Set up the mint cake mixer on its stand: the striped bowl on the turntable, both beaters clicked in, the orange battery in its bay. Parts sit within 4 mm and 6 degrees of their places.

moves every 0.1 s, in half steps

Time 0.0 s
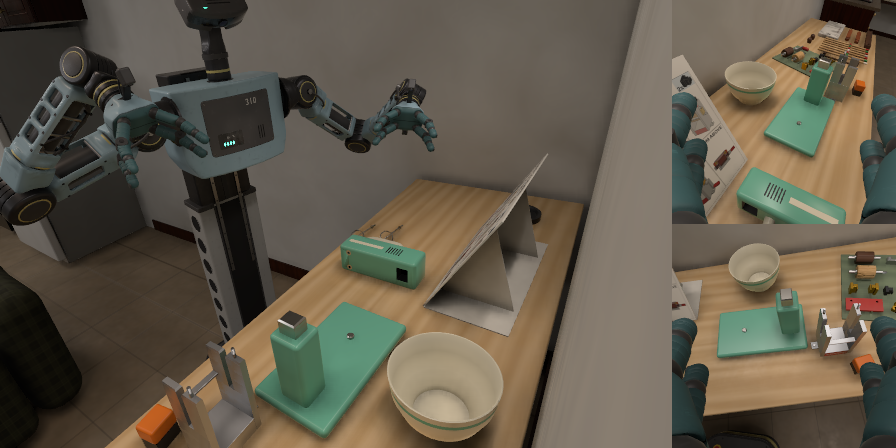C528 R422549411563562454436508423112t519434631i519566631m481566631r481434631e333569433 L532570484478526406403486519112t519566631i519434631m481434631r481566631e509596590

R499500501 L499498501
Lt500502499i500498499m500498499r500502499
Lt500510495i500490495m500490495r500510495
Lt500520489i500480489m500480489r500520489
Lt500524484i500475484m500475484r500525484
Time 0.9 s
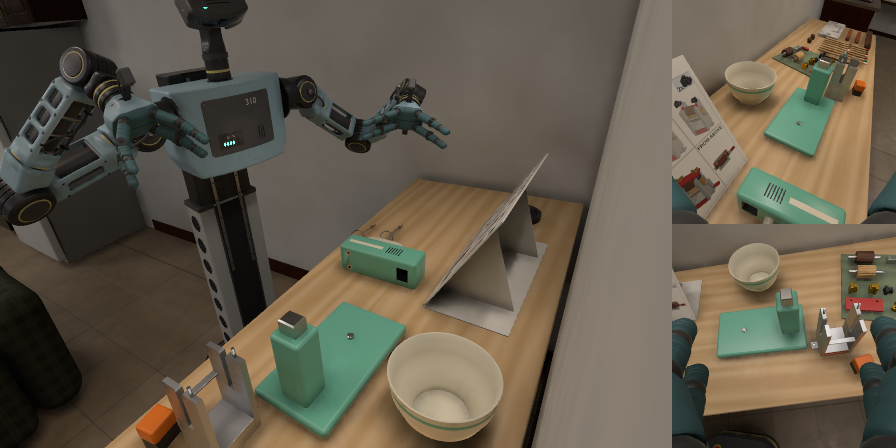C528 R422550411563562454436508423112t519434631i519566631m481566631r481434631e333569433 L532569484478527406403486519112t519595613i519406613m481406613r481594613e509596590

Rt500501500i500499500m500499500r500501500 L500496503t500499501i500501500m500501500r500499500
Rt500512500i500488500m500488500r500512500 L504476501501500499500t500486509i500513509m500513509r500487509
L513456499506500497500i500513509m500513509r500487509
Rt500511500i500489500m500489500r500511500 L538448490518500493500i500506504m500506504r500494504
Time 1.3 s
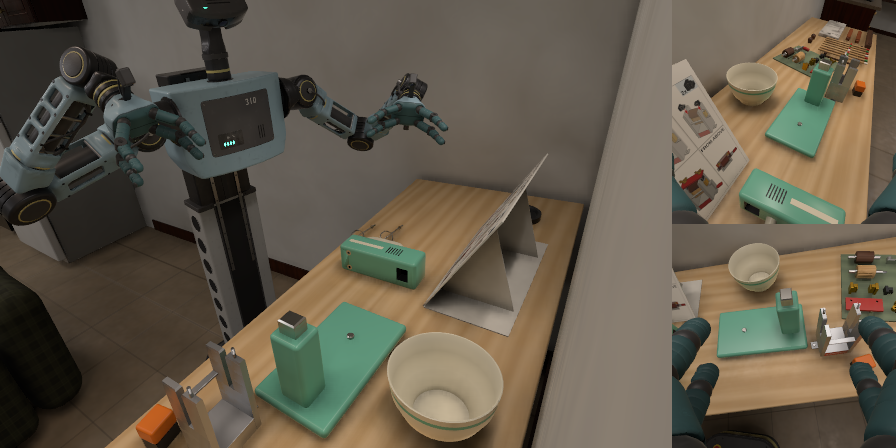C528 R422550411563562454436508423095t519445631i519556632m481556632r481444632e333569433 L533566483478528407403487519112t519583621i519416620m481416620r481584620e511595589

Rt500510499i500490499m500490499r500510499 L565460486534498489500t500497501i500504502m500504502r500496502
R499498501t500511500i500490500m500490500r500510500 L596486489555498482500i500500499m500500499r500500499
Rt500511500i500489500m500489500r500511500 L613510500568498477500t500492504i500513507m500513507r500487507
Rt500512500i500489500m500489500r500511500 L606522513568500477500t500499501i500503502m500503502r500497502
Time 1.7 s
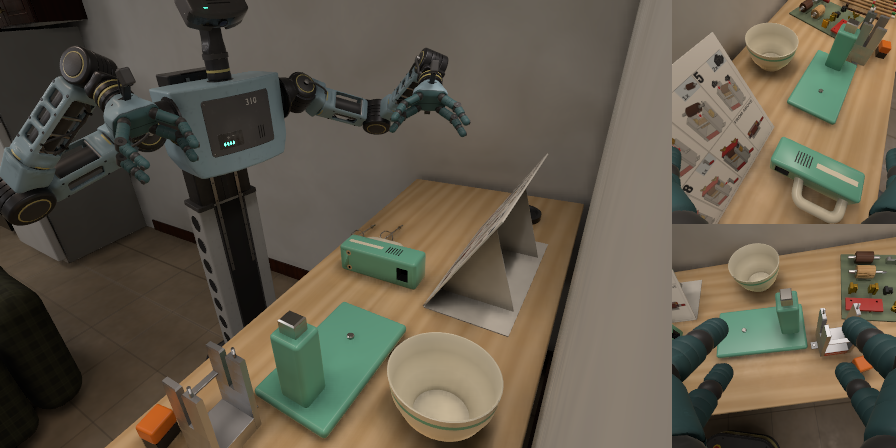C528 R422549411563562454436508424072t519457631i519545631m481545631r481455631e333569433 L548565482482556419402491516112t519578623i519421623m481421623r481579623e524579582

Rt500512500i500489500m500489500r500511500 L581524521555500482500t500490505i500515507m500515507r500485507
Rt500512500i500489500m500489500r500511500 L548516520537500489500t500503498i500497498m500497498r500503498
Rt500512500i500489500m500489500r500511500
Rt500507500i500488500m500488500r500512500 Lt500505497
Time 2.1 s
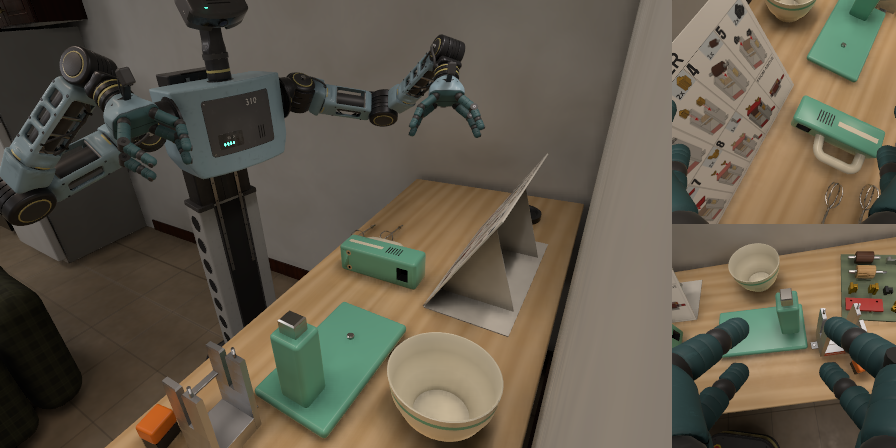C528 R422549411563562454436508423046t519471631i519533632m481533632r481467632e333569433 L556567484485572432401494515112t519579623i519422624m481422624r481578624e528571575

Rt500505500i500489500m500489500r500511500
Rt500504500i500494500m500494500r500506500 L499500501501500499500t500501500
Rt500505499i500494499m500494499r500506499
Rt500514496i500481494m500481494r500519494
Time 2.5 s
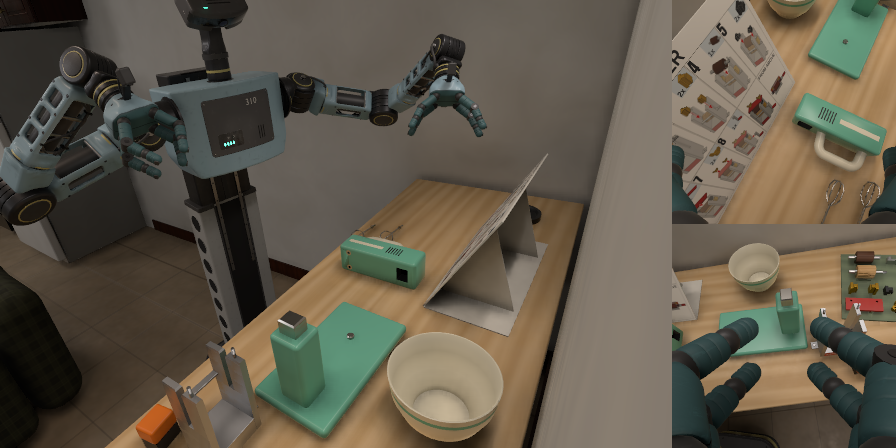C528 R422549411563562454436508423032t519477631i519524631m481524631r481476631e333569433 L556568484486573433401494514112t519580622i519420622m481420622r481580622e529571574

Rt500501500i500499500m500499500r500501500
Rt500497501
R496498504t500493502i500508502m500508502r500492502 L497498503
hold
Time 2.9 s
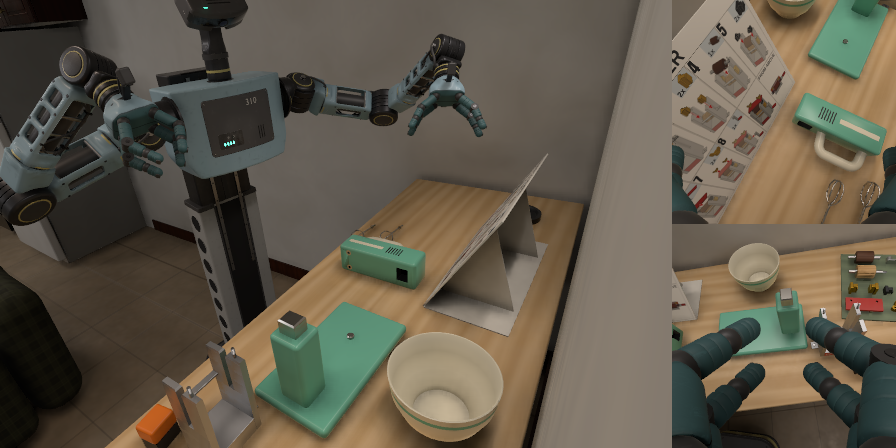C528 R422549411563562454436508423030t519476631i519523631m481523631r481477631e333569433 L556568484486573433401494515112t519580622i519420622m481420622r481580622e529571574

L497498503
L497498503
hold
hold
B503501502
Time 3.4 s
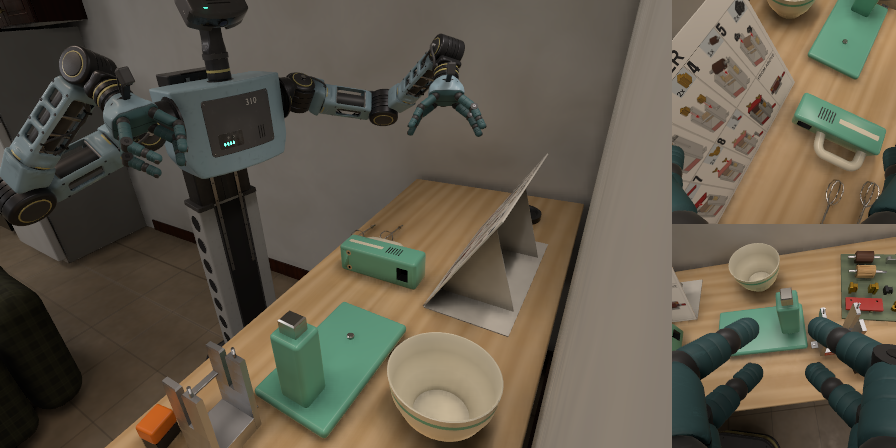C528 R422549412563562454436508423032t519476631i519524631m481524631r481476631e333569433 L556568485486573433401494514112t519580622i519420622m481420622r481580622e529571574

B511506508
B523512516
B535519524
B544524530
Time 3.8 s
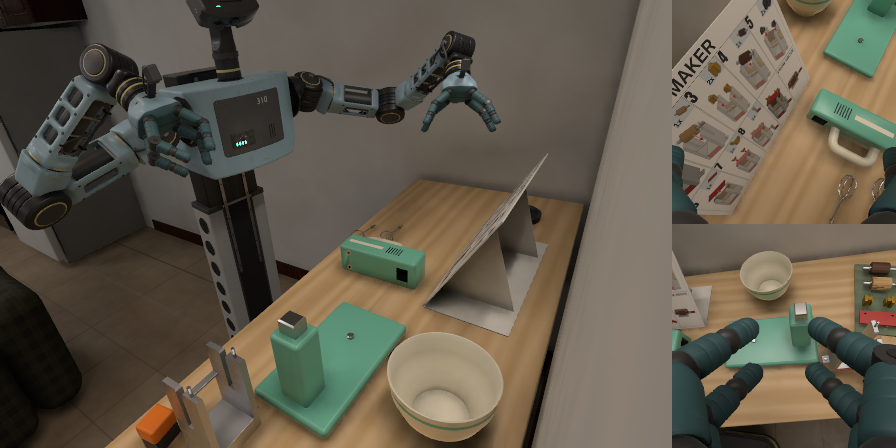C528 R439549409566562457440508420032t519476631i519524631m481524631r481476631e346569427 L569567489490573432401495509112t519580622i519420622m481420622r481580622e536571576

B550528534
B553529537
B553529537
B550528535
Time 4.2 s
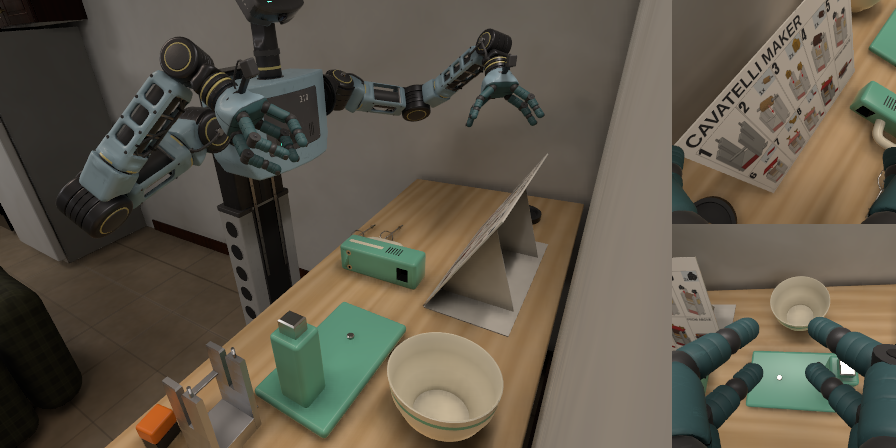C528 R477549405570562464449508414032t519476631i519524631m481524631r481476631e382569414 L598568499497573431400494499112t519580622i519420622m481420622r481580622e555571582

B544524531
B535519525
B525513517
B513507509
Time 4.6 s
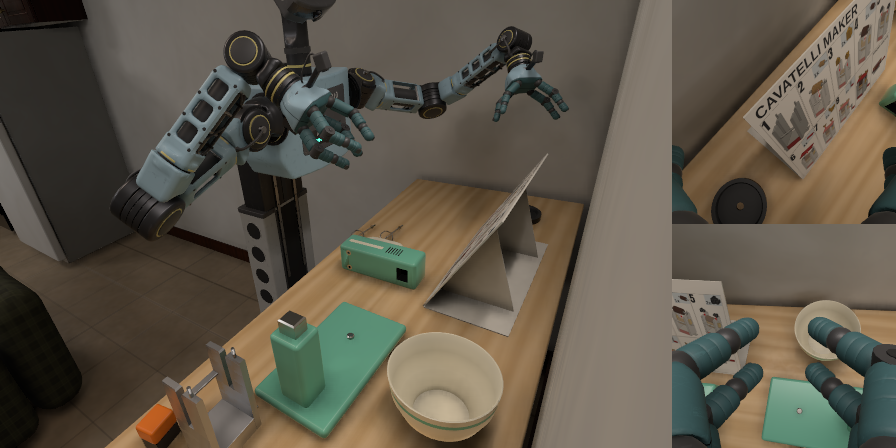C528 R501549406572562469455508411032t519476631i519524631m481524631r481476631e408569407 L616568507501573431400494492112t519580622i519420622m481420622r481580622e567570588

hold
hold
hold
hold
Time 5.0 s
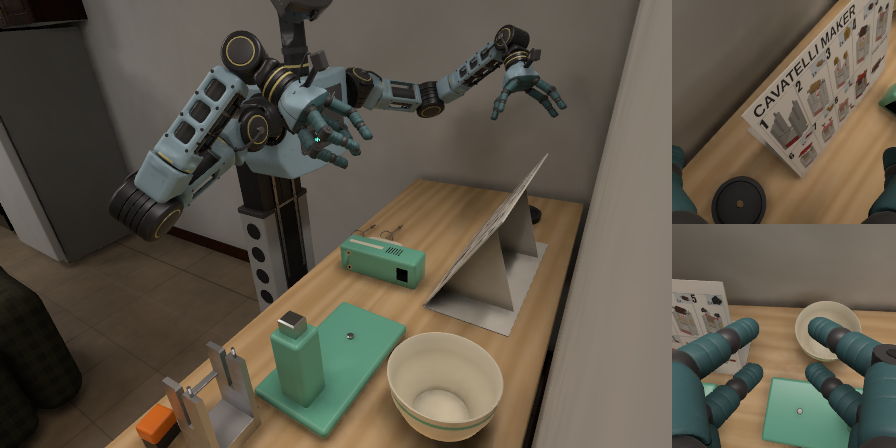C528 R499549406572562469455508411032t519476631i519524631m481524631r481476631e409569407 L614567507501573431400495492112t519580622i519420622m481420622r481580622e568570589

hold
hold
hold
hold
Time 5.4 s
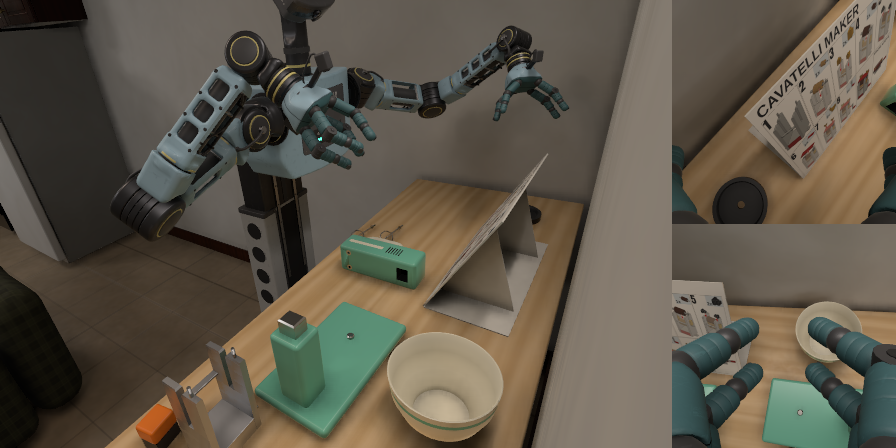C528 R501549406572562469455508411032t519476631i519524631m481524631r481476631e409569407 L615568507501573431400494492112t519580622i519420622m481420622r481580622e568571588

hold
hold
hold
L516508518516502499500
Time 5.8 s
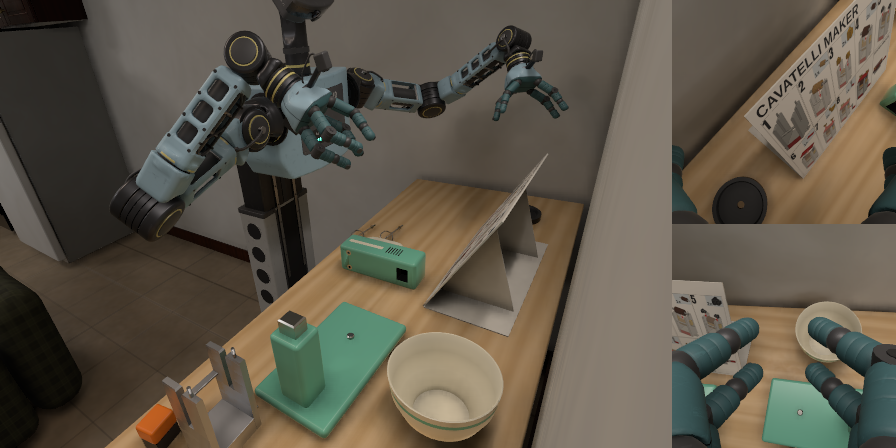C528 R501549406572562469455508411032t519476631i519524631m481524631r481476631e409569407 L615568507501573431400494492112t519580622i519420622m481420622r481580622e568571588

L533522538534502497500
L552546569557504497500
L564572592569504499500
L562600602572504499500
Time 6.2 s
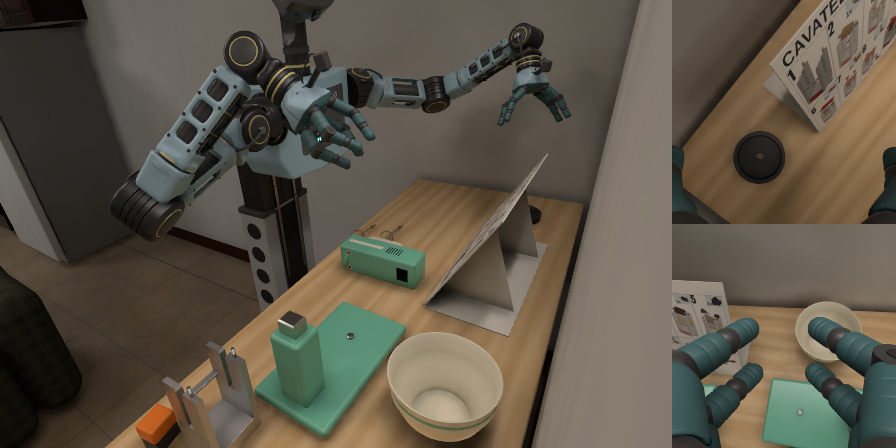C528 R500549406572562469455508411032t519476631i519524631m481524631r481476631e409569407 L624576518501589455400497493112t519580622i519420622m481420622r481580622e571566585

L555624603566502499500
L544644592555502499500
L535658581547500499500
L525668565537500500500
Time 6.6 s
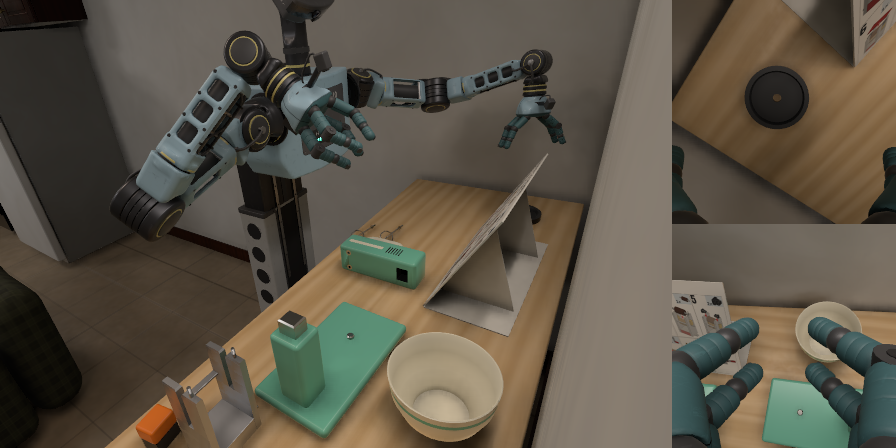C528 R500549406572562469455508411032t519476631i519524631m481524631r481476631e409569407 L631599533500599484400499494112t519580622i519420622m481420622r481580622e571566584

L518676549528500500500
L511680534518500499500
L506676523
L500652514506500497500
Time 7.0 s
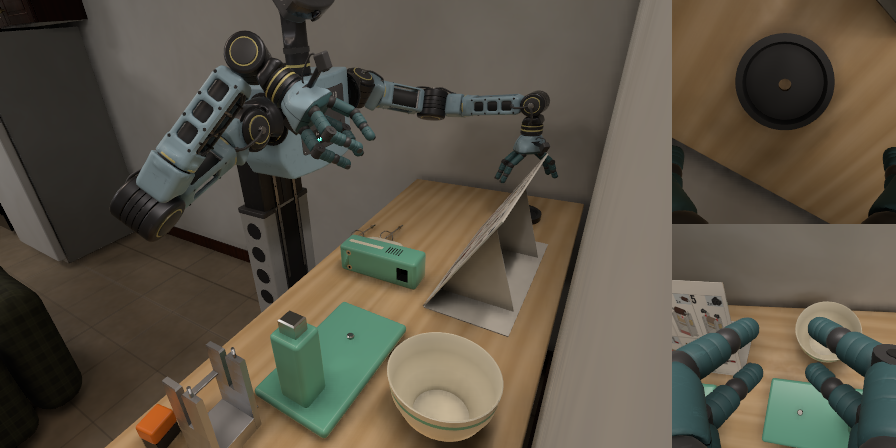C528 R501549406572562469455508411032t519476631i519524631m481524631r481476631e409569407 L634628539500600494400499494112t519580622i519420622m481420622r481580622e569573583

L497618506
L497574503501500499500
hold
hold
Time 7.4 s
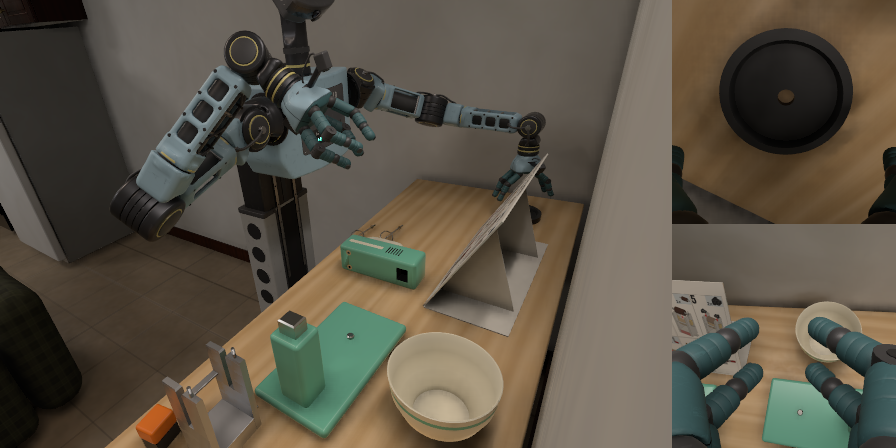C528 R501549406572562469455508411032t519476631i519524631m481524631r481476631e409569407 L633640539500600495400500494112t519580622i519420622m481420622r481580622e568578582

hold
hold
hold
L496518499
L494538497
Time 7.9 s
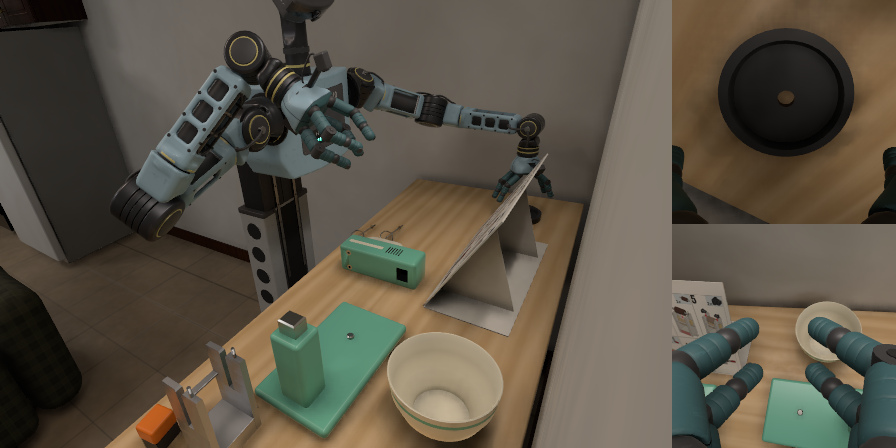C528 R500549406572562469455508411032t519476631i519524631m481524631r481476631e409569407 L633641539500600495400500494112t519580622i519420622m481420622r481580622e568578582

L494556497
L496562499t500493505i500505504m500505504r500495504
L497562500t500487508i500511507m500511507r500489507
L499556501t500487508i500511508m500511508r500489508
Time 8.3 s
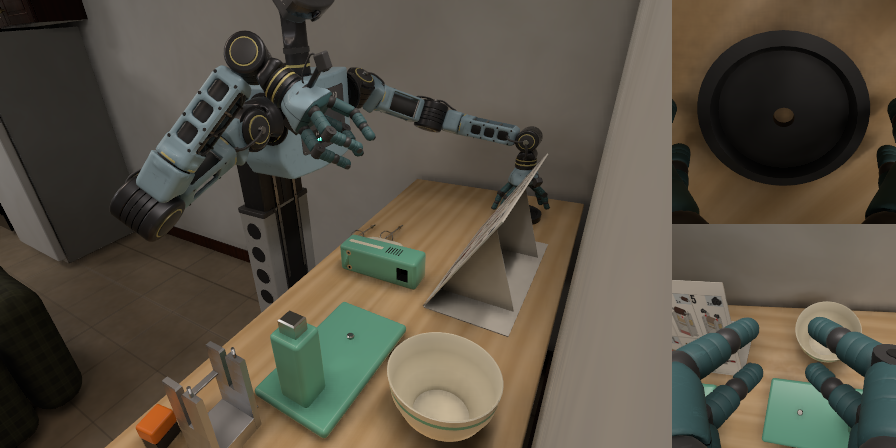C528 R500549406572562469455508411032t519476631i519524631m481524631r481476631e409569407 L633651539500600495400500494112t519572628i519426626m481426626r481574626e567581579

L497538500t500487505i500512506m500512506r500488506
Lt500488502i500512504m500512504r500488504
Lt500499500i500502501m500503501r500492502
L499506501t500494503i500512505m500513505r500490504
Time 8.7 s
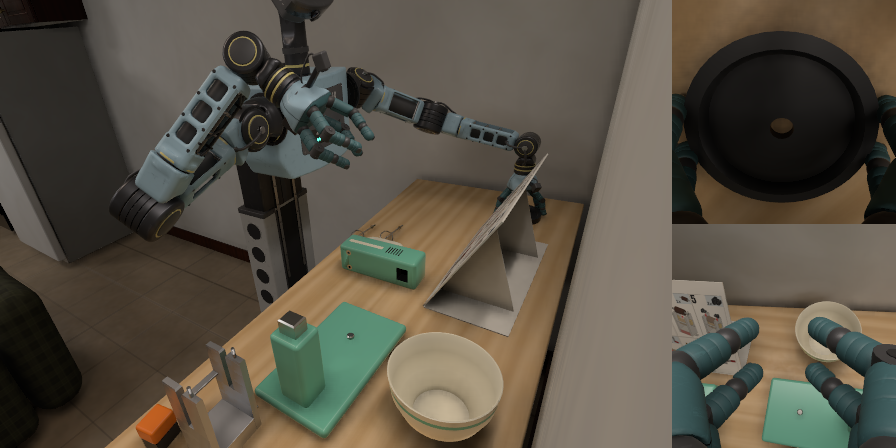C528 R500549406572562469455508411032t519476631i519524631m481524631r481476631e409569407 L633654538500600495400500494112t519567629i519429628m481429628r481568629e567582577

Lt500488505i500524507m500525508r500480506
Lt500481506i500533508m500533508r500472507
Li500531507
Li500530507m500530507
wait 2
R510526496499494504500 L499484501e497502506
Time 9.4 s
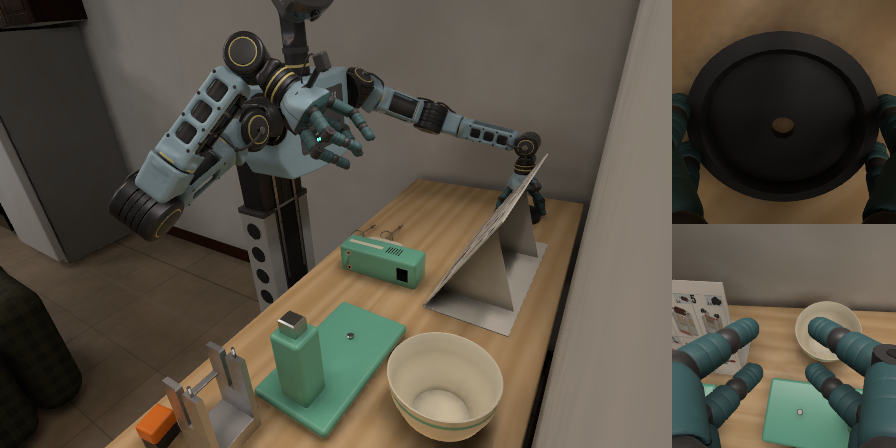C528 R500549406572562469455508411032t519476631i519524631m481524631r481476631e409569407 L633654538500600495400500494112t519567630i519432630m481431629r481567630e567582577

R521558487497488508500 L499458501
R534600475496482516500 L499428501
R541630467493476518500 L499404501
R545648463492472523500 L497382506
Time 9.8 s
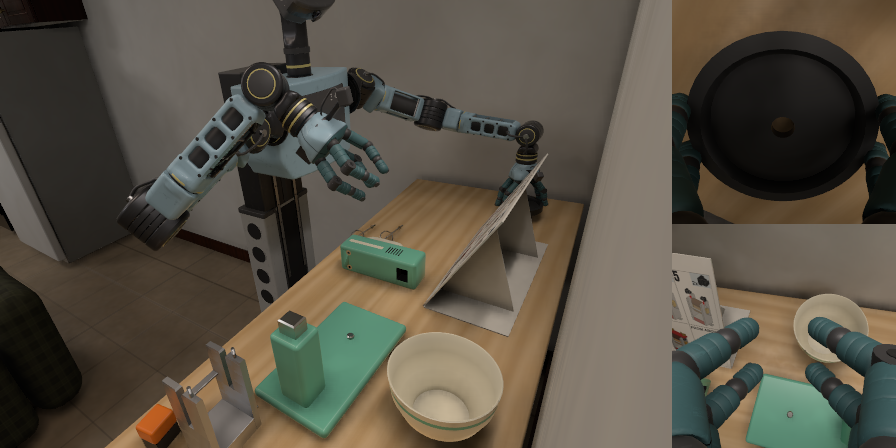C528 R506565402570567475464503407032t519476631i519524631m481524631r481476631e409575409 L633644539501600495400500494112t519567630i519432630m481431629r481567630e567581580

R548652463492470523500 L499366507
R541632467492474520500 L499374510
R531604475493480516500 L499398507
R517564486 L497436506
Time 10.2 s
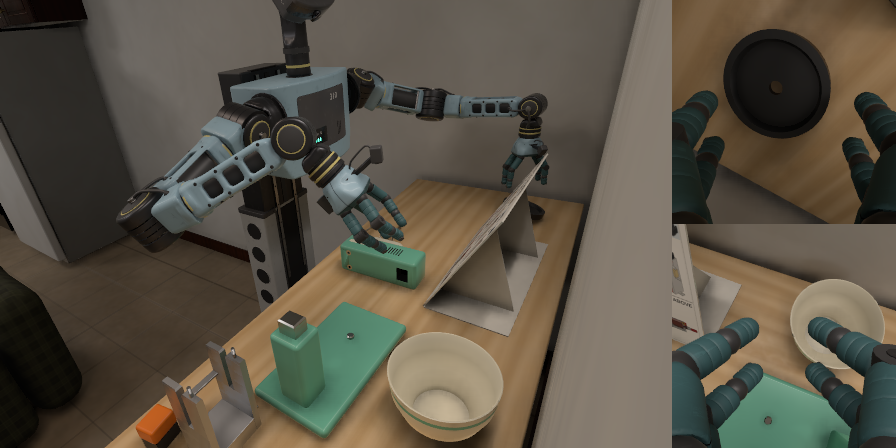C528 R513586397565574481477495403032t519476631i519524631m481524631r481476631e408577411 L633625540501600495400500494083t519552635i519453636m481452635r481548635e568574585

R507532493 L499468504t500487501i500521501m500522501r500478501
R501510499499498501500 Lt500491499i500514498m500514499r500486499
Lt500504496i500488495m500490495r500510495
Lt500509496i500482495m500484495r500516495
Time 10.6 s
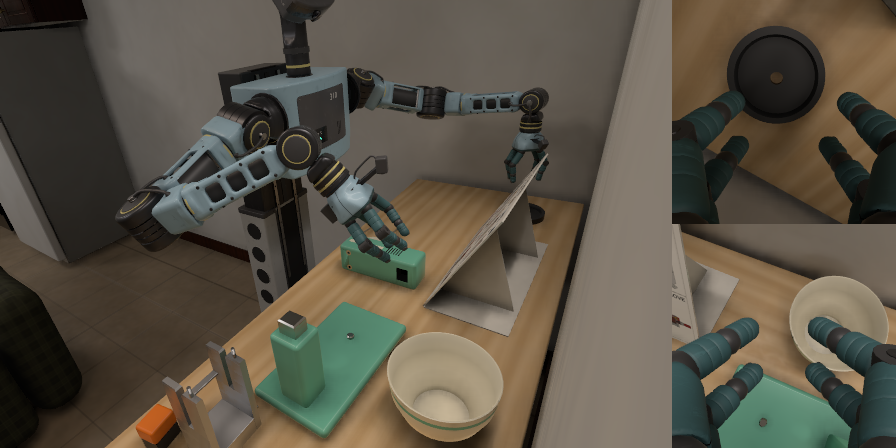C528 R514589396564575482479494402032t519476631i519524631m481524631r481476631e408576411 L633622540500600495400500494069t519546633i519461634m481461634r481539634e569573585

Lt500506497i500490496m500490496r500510496
Lt500502499i500493498m500492498r500507498
Li500498499r500503499
Lt500503500i500494500m500494500r500506500
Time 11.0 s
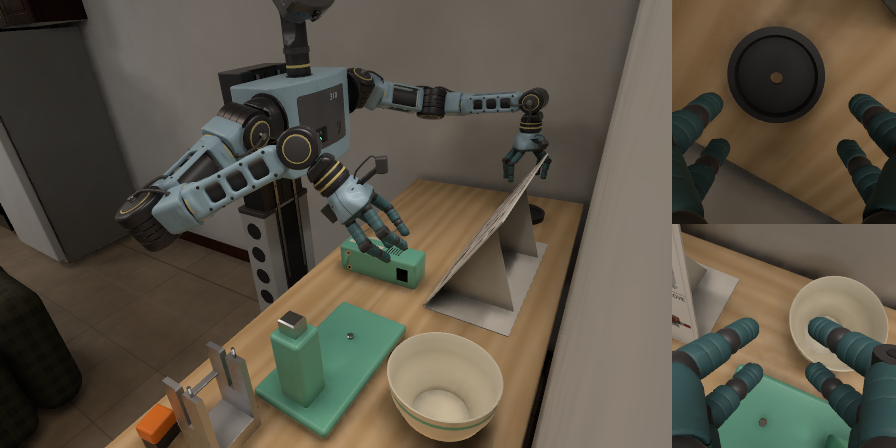C528 R514589396564575482479494402032t519476631i519524631m481524631r481476631e408576411 L633622540500600495400500494084t519551631i519451631m481451631r481549631e569573585

L504506499t500514500i500483500m500484500r500517500
L514518494t500526493i500473493m500473493r500527493
L516532493t500525491i500473491m500473491r500527491
L510542496i500482491
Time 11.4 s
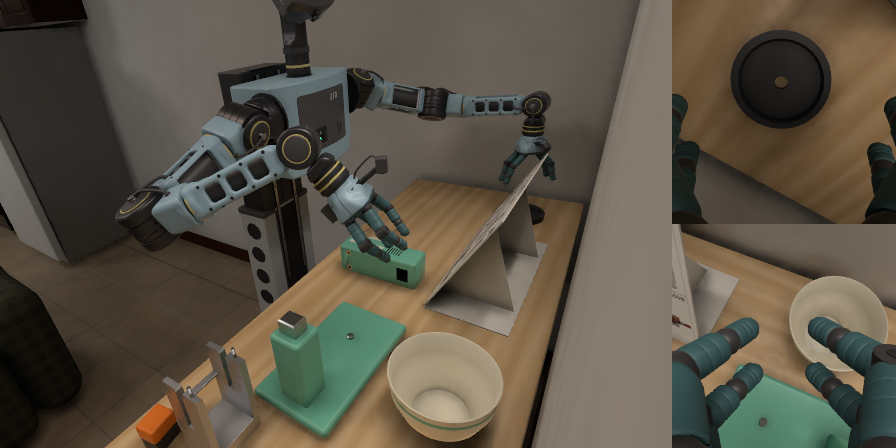C528 R514589396564575482479494402032t519476631i519524631m481524631r481476631e408576411 L635626539500600495400500494112t519576625i519426626m481426626r481574626e570573582

L504548499
L500550500
L499550501
L496552501
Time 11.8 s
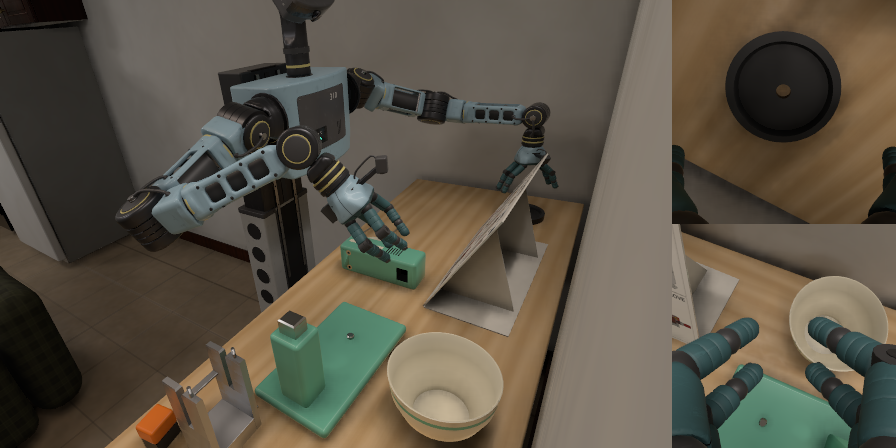C528 R514588396564575482479494402032t519476631i519524631m481524631r481476631e408576411 L636634539500600495400500494112t519580623i519420623m481420623r481580623e569576580

L497552500
L497552500
L499552501
L497550503
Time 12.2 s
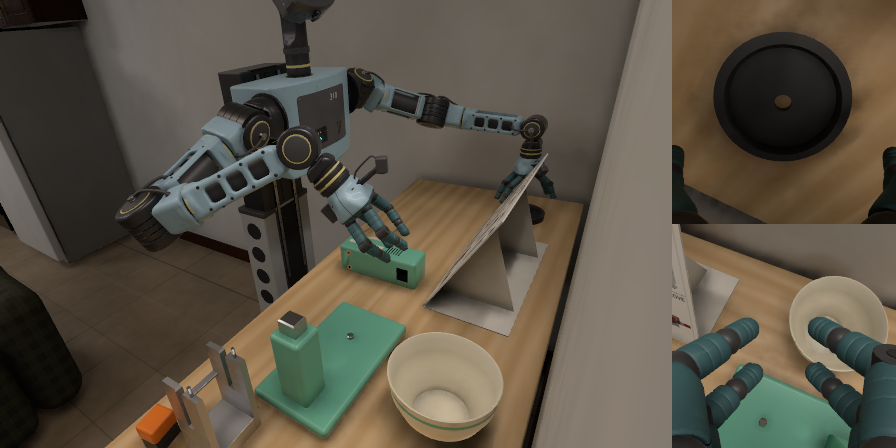C528 R514589396564575482479494402032t519476631i519524631m481524631r481476631e408576411 L636643539500600495400500494112t519580623i519420622m481420623r481580623e569578579

L499550501
L497550500
L499550501
L499548501t500497503i500504503m500506504r500495504
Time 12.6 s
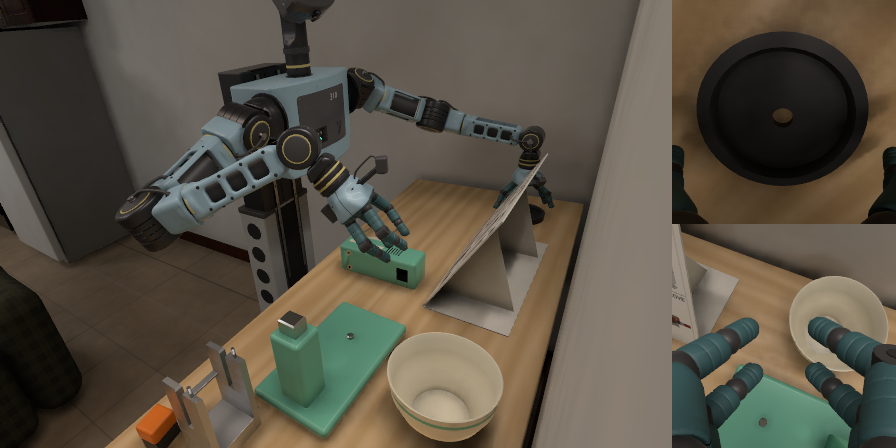C528 R514589396564575482479494402032t519476631i519524631m481524631r481476631e408576411 L635651539500600495400500494112t519580623i519420622m481420623r481580623e568581576

L499536501t500488507i500512507m500514508r500486508
L499522501t500487508i500512508m500514508r500486508
Lt500486506i500512507m500513506r500485506
Lt500489503i500511504m500501500r500491502
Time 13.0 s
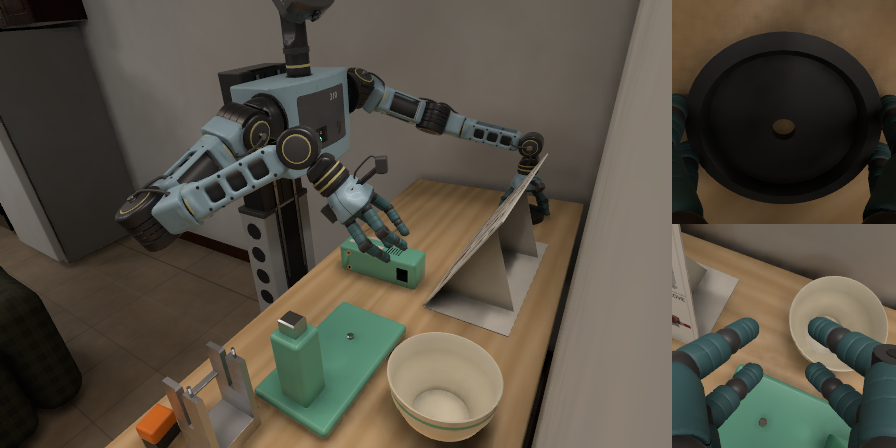C528 R514588396564574482479494402032t519476631i519524631m481524631r481476631e408576411 L636655539500600495400500494112t519568630i519430629m481430629r481569629e568582574

Lt500499501i500503501m500504502r500496502
L499502501t500494503i500514505m500516506r500487505
Lt500487505i500526507m500529508r500477507
Lt500482505i500529507m500532507r500471507
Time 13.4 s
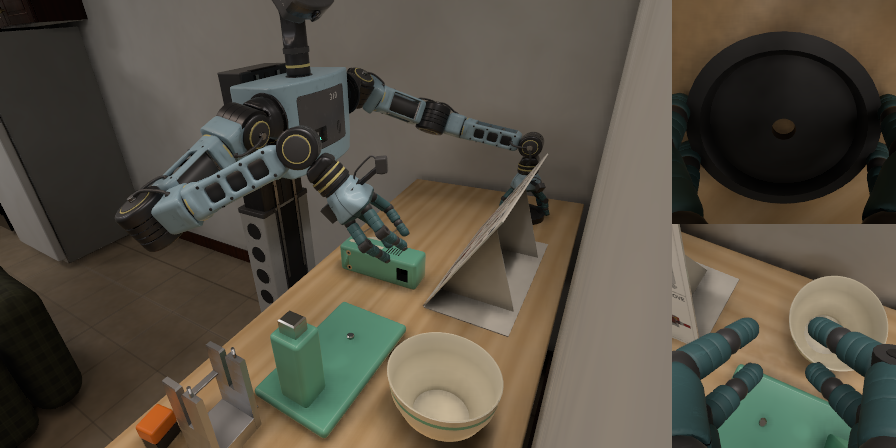C528 R514589396564575482479495402032t519476631i519524631m481524631r481476631e408576411 L636655539500600495400500494112t519568630i519432630m481431630r481569630e568582574

Lm500530507
hold
Lr500471507
hold
R503508500499498501500 L497494503
R508528494499494504500 L497472503
R518552487497490508500 L499446501
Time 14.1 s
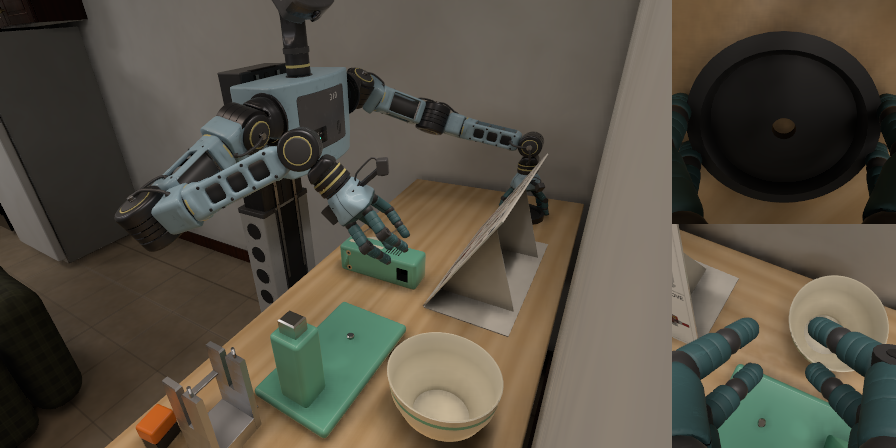C528 R514590396564575482480494402032t519476631i519524631m481524631r481476631e408576410 L635654539500600495400500494112t519567630i519432630m481432630r481568630e568582574

R527580482497484511500 L499420501
R530592476494482514500 L496398501
R525586477496484513500 L490378504
R518564482496488510500 L487368504
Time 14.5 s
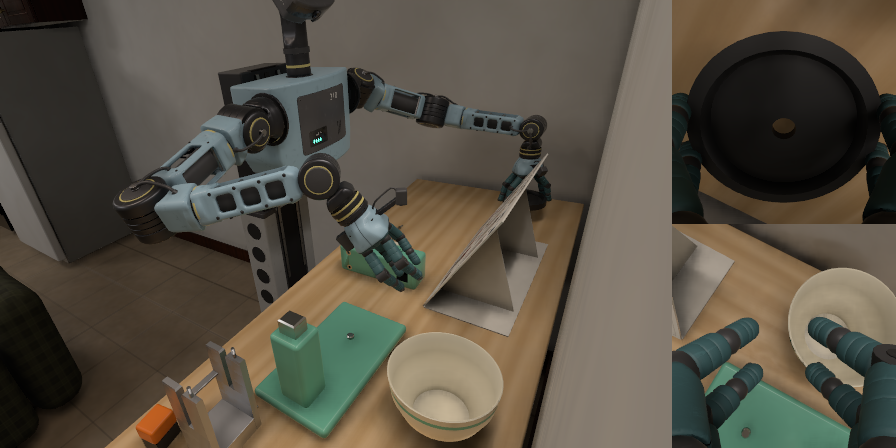C528 R519603392560579486489491401032t519476631i519524631m481524631r481476631e411570406 L635639539501600495400500494112t519567630i519432630m481432630r481568630e569577580

R508538492 L484380507
L484410507
L489446506
hold
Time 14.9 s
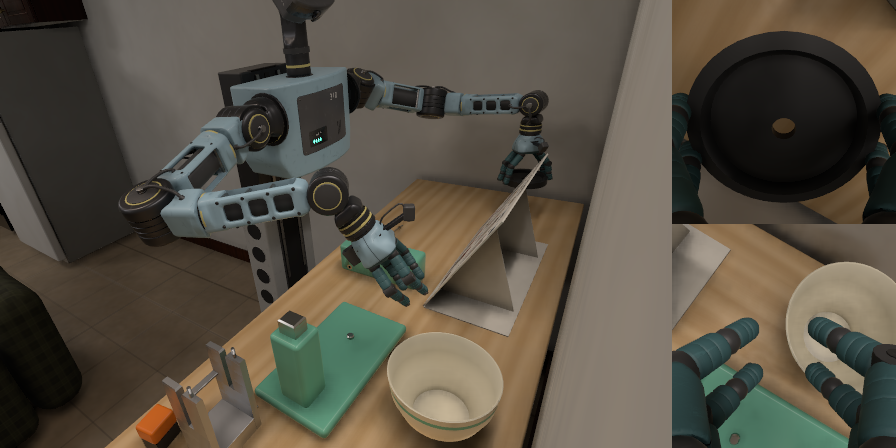C528 R521608391558580487492490401032t519476631i519524631m481524631r481476631e413571406 L633623540501600495400500494112t519567630i519432630m481432630r481568630e569572585

hold
hold
R497498500 L497498500
hold
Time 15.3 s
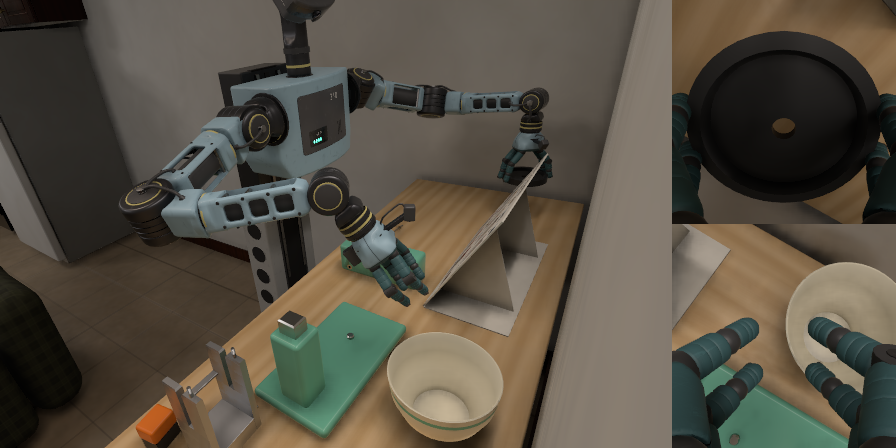C528 R521608391558580487492490401032t519476631i519524631m481524631r481476631e413571406 L633622540500600495400500494112t519567630i519432630m481432630r481568630e569572585

R496490501e501498501 L497490500e500500494
R497476500e501484501 L497476500e500484494
R497458500e503466500 L497456500t499483505i501526506e500466494
R497442500e503452500 L497440500e501450496
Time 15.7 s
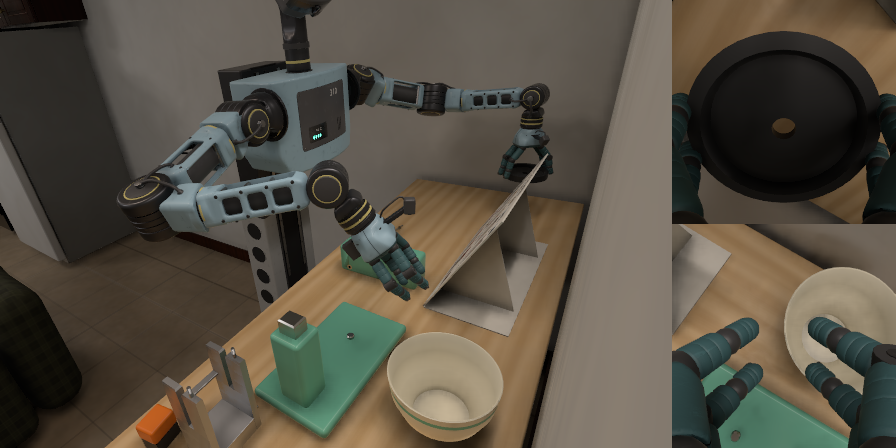C528 R521604391558580487493490401032t519476631i519524631m481524631r481476631e413569406 L633618540500600495400500494112t519567630i519432630m481432630r481568630e569570585

R496436501e503446500 L499434501e501444496
R497438503e503446500 L499438501e501442496
R497452503e501450501 L499452501e501446496
hold
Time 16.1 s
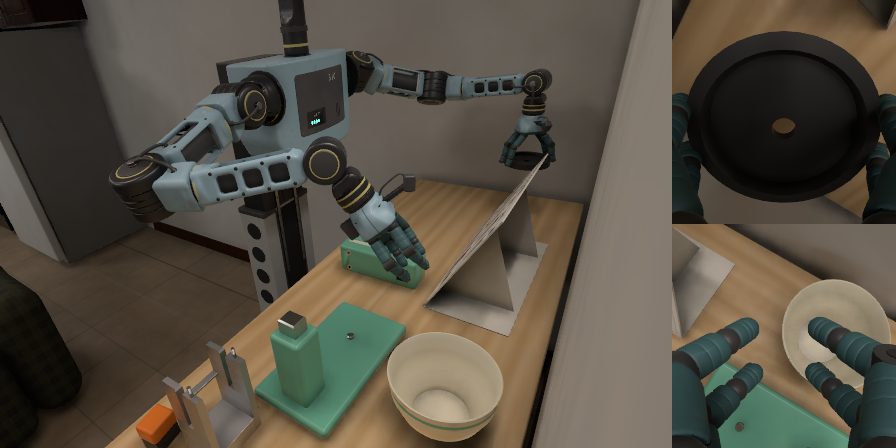C528 R521595391558580487492490401032t519476631i519524631m481524631r481476631e413560406 L633609540500600495400500494112t519567630i519432630m481432630r481568630e569561585

hold
hold
R497498500
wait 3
B499499500
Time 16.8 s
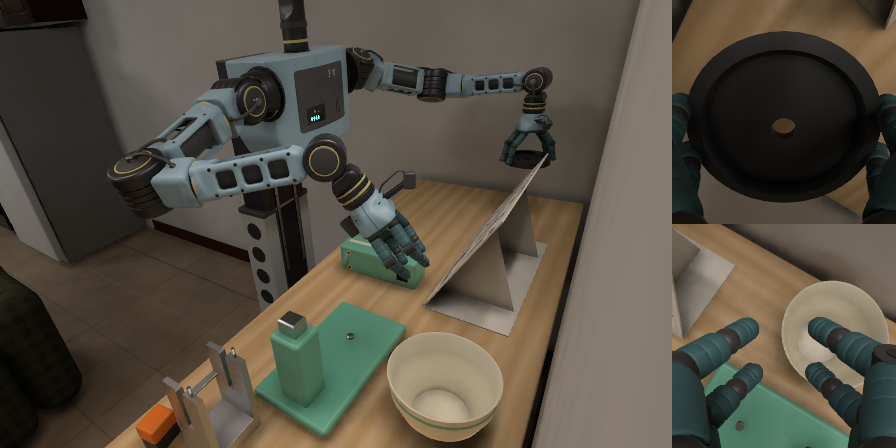C528 R521594391558580487492490401032t519476631i519524631m481524631r481476631e413558406 L633609540500600495400500494112t519567630i519432630m481432630r481568630e569559585

hold
Li501525506m501529507r501471507
hold
hold
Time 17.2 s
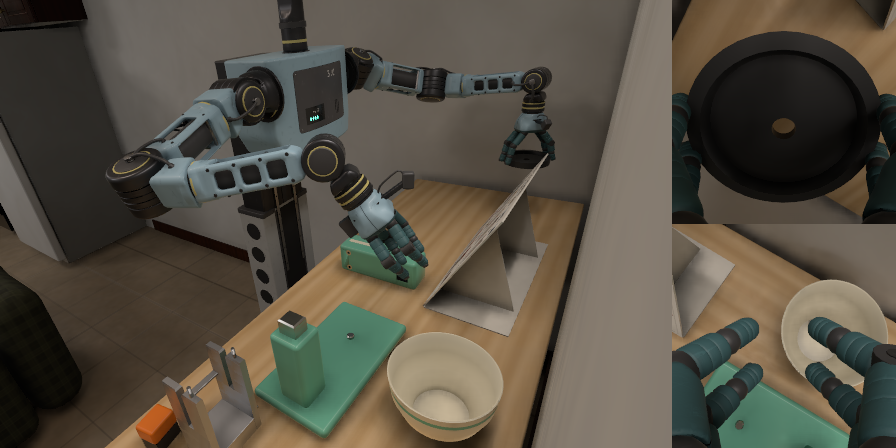C528 R520594391558580487492490401032t519476631i519524631m481524631r481476631e412558406 L633608540500600495400500494112t519567630i519432630m481431630r481568630e569559585

R507528493499496504500
R518560484497490508500
R531602477496484513500 Lt498483505i501525506m501529507r501471507
R538628473494480517500 Li501525506m501529507r501471507
